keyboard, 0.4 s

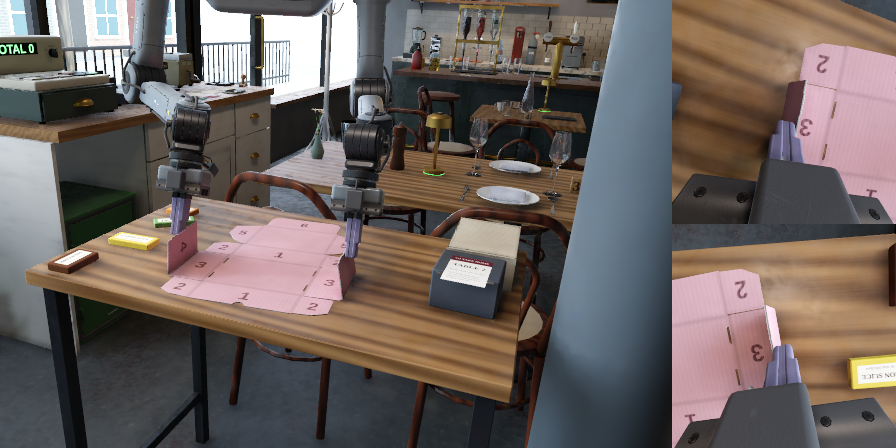R -300 411 1062, -8 94 -33, -98 0 22, 0. L 50 411 984, -7 94 -34, -98 0 22, 0. Camera 1305, 2 34 94, 100 -5 0

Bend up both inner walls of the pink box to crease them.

R> a26 r10 w6 L> d25 r11 s6
